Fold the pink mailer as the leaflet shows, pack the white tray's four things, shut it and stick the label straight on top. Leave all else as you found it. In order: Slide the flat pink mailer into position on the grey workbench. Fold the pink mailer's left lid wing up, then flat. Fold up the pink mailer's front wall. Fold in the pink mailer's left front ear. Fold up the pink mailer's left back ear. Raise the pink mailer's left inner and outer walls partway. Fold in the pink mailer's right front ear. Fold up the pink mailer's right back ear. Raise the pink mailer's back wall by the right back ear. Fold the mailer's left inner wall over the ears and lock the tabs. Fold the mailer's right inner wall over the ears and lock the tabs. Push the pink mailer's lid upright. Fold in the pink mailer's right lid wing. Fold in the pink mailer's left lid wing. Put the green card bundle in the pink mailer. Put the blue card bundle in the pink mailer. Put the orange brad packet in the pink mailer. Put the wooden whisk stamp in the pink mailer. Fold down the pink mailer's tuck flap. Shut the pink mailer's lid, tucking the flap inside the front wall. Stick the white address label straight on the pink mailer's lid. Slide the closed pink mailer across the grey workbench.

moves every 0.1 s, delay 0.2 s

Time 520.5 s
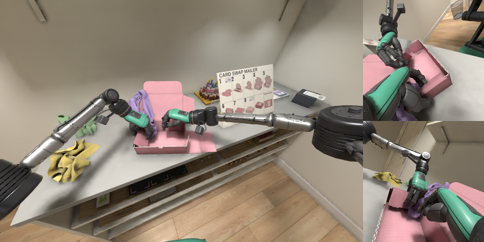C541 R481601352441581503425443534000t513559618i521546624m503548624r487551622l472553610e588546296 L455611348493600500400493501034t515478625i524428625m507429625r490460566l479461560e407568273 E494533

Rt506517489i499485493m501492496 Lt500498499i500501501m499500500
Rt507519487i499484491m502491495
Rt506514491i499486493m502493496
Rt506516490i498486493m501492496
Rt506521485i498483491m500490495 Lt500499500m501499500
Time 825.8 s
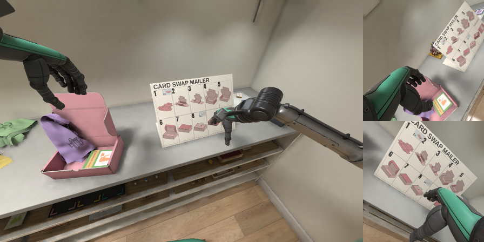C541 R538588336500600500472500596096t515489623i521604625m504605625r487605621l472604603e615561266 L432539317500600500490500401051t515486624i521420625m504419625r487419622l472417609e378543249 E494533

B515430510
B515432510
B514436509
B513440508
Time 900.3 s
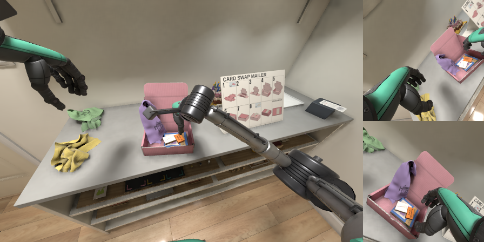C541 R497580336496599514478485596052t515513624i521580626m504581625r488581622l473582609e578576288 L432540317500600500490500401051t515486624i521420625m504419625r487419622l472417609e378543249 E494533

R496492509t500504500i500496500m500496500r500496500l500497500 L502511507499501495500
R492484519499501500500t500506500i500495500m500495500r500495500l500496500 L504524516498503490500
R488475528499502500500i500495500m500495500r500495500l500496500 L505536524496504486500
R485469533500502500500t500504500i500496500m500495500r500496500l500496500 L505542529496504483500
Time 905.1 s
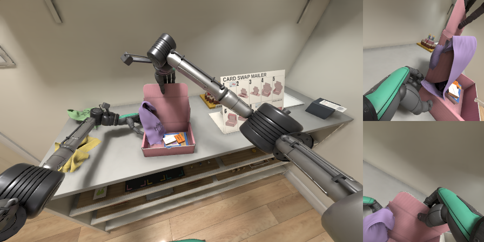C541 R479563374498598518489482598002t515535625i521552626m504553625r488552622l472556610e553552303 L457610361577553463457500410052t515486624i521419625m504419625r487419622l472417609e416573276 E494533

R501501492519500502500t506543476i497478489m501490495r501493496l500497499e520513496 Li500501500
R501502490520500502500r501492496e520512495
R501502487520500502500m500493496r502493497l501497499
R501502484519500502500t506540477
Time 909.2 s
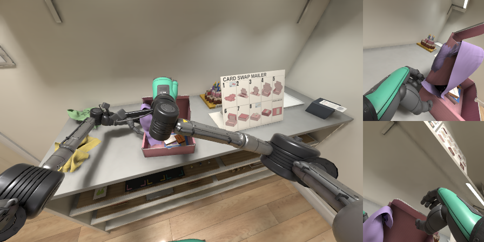C541 R481558352493574567493433574040t515519624i521575625m504574625r488575622l472577609e567567296 L456610361577553463457500410052t515486624i521420626m504419625r487419622l472417609e416573275 E494533

R498497506480500498500
R498497507480500498500
R498496507481500498500
R499495508481500498500e484483507
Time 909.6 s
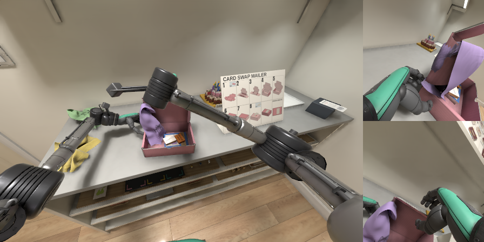C541 R480558353496590543491457590041t515519624i521575625m504575625r488575622l472577609e561563299 L456610361577553463457500410052t515486624i521420626m504419625r487419622l472417609e416573275 E494533

R498494510480500498500e488473509
R498493513480500498500e490464510
R498493516480500498500e490461509
R499495522481500499500e487460507
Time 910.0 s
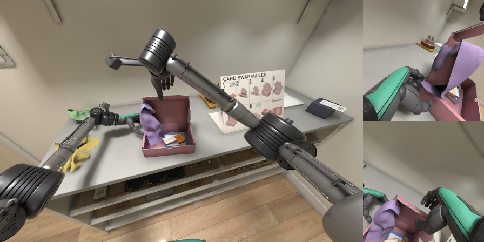C541 R480556357499599515490485598041t515519624i521575625m504575625r488575622l472577609e555552303 L456610361577553463457500410052t515486624i521420626m504419625r487419622l472417609e416573275 E494533

R499500527481500499500e484463503
R500506528481500499500e475470500
R501510526483500499500
R501508516489500499500
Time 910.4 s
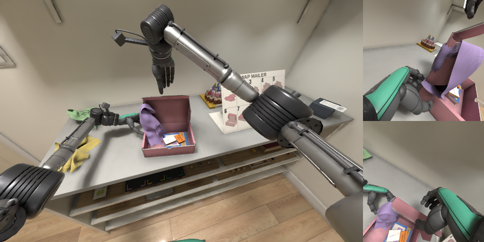C541 R479556366502599487490513599041t515519624i521575625m504575625r488575622l472577609e547537305 L456611361577553463457500410052t515486624i521420626m504419625r487419622l472417609e416573275 E494533

R500504506
hold
hold
R501507492503500501500
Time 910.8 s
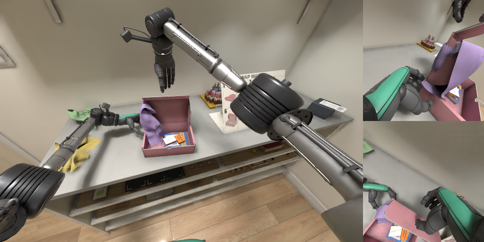C541 R479558369503597477490524597041t515519624i521575625m504575625r488575622l472577609e541534304 L456611361577553463457500410052t515486624i521420626m504419625r487419622l472417609e416573276 E494533

R501514484505499501500
R503518479507499501500
R503518479507499501500
R503521481507499501500
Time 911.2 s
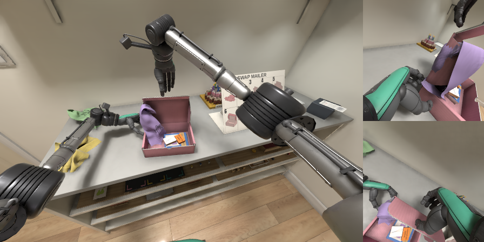C541 R480563364502599483489517598041t515519624i521575625m504575625r488575622l472577609e549541304 L456611361577553463457500410052t515486624i521420626m504419625r487419622l472417609e416573275 E494533

R502523484507500501500
R501523488508500501500
R501521492510500501500
R500514496t501501501
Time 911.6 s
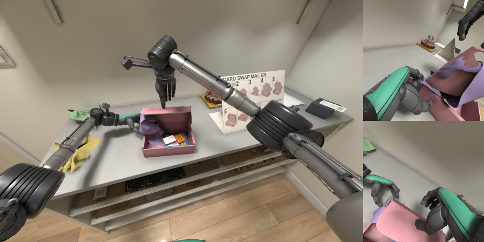C541 R481572358500600495488505599042t515518624i521575625m504575625r488575622l472577609e558551303 L456611361577553463457500410052t515486624i521420626m504419625r487419622l472417609e416573276 E494533

R500507499503500500500
Rt501505500
Rt501507500
Rt502508499
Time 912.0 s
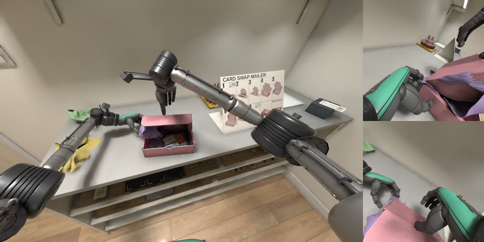C541 R481574357500600501488499599046t514514625i521575625m504575625r488575622l472577609e560554303 L456611361577553463457500410052t515486624i521420626m504419625r487419622l472417609e416573276 E494533

Rt502509499
Rt502509499
Rt502509499
R500504503t502510499 Lt500501500r500499500
L494500502t500507500i500494500m500494500r500494500l500494500
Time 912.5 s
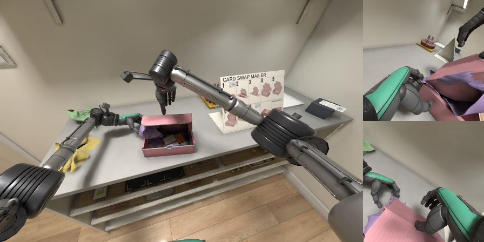C541 R481574357500600501488499599044t514516625i521575625m504575625r488575622l472577609e560553303 L456610361577553463457500410052t515486624i521420626m504419625r487419622l472417609e416573276 E494533

Rt502510499 L484500505t500512500i500488500m500489500r500488500l501492499
Rt502510499 L479498503500496499500t500516500i500484500m500484500r500484499l501490497
L480495497500490498500t500517500i500485500m500483500r500483499l500489496
Rt502509499 L483493491499485498500t500514499i500490499m500486500r500486500l500489496
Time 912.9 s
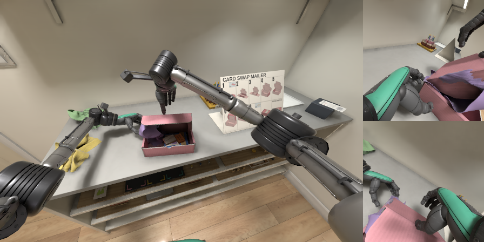C541 R481574357500600501488499599041t514518624i521575625m504575625r488575622l472577609e560553303 L452610362577553464457500410070t515495624i521410626m504411625r487410622l473410608e416571277 E494533

L488490488499483497500i500493498l499492496e466524453
Re502498501 L492489487499482496500t500503499l500495497
Rt503506499 L494490486499482496500l499496498
L494490487500482496500
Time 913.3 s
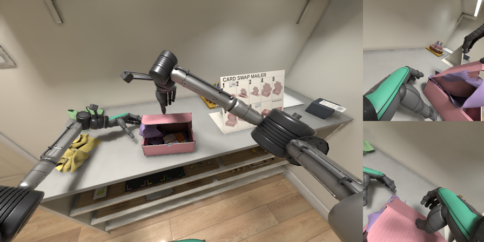C541 R481574357500600501488499599038t514521624i521575625m504575625r488575622l472577609e560553303 L447607359584550481478500403096t515511623i521399626m504394625r487393622l473399604e403581259 E494533

Rt503504500 L495490488500482497500
L497490489499482497500
Rt503503500 L499490489499482497500
L502491491500482498500
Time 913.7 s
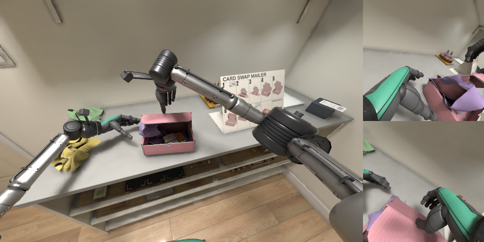C541 R481574357500600501488499599039t515521624i521575625m504575625r488575622l472577609e561552303 L444602354589546504504500400096t515512623i521399626m504394625r487393622l472396602e394583242 E494533

L505491492500482499500
L507493494500487499500
Rt502503499
Rt501503500
